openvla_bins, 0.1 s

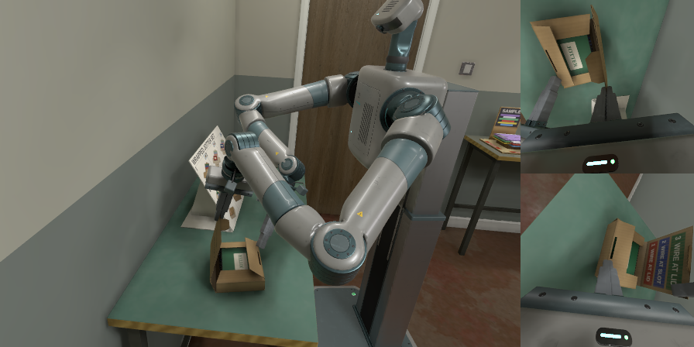R 3 219 993, -38 91 -15, -81 -41 -43, 0. L -121 125 947, -30 74 60, -95 -19 -23, 1. Base. Camera 670, 5 -91 -42

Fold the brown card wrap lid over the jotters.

128 128 128 128 128 128 0 128 128 128 127 128 127 60 128 128 128
